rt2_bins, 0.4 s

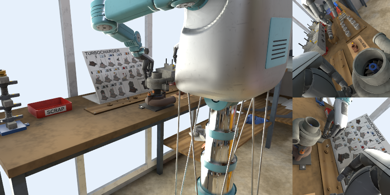R 398 -215 202, 0 0 -100, 70 72 0, 17, tips 15 25 124, 16 69 126, 6 44 74. L 445 -7 142, 0 1 -100, -20 98 1, 0, tips 14 -36 124, 17 -56 125, 7 -44 69. Base. Camera -438 827 406, 70 -65 -30, -68 -73 0

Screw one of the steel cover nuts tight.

0 128 128 128 128 128 128 210 128 128 128 128 128 128 128 128 128 128 128 128 128 128 72 255 129 128 128 128 128 128 128 128 125 128 128 128
